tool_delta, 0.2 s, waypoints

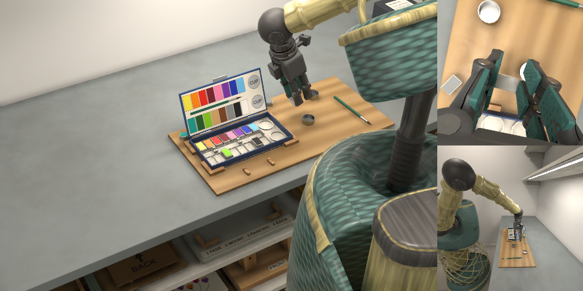R 200 979 1385, 31 94 17, 46 1 -89, 29. Camera 1827, 0 64 77, 100 1 0

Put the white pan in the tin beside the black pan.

R453522483500499498491
